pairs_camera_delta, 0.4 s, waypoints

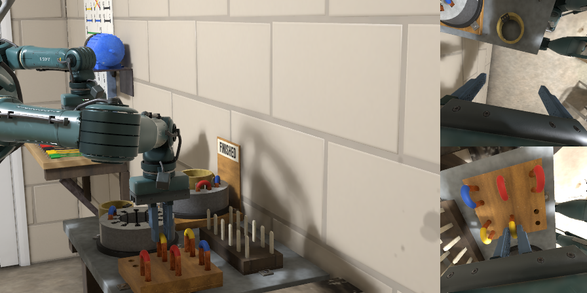R -118 177 1324, 2 98 20, -92 10 -39, 15. L -351 -21 1736, 3 98 21, -92 11 -38, 110. Base. Camera 1367, -2 -98 -20

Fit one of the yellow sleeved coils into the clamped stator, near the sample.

R: position x=+0 y=-3 z=-1 grip=-15 | L: position x=+0 y=+0 z=+0 | base forward=+0 left=+0 turn_left=+0.0
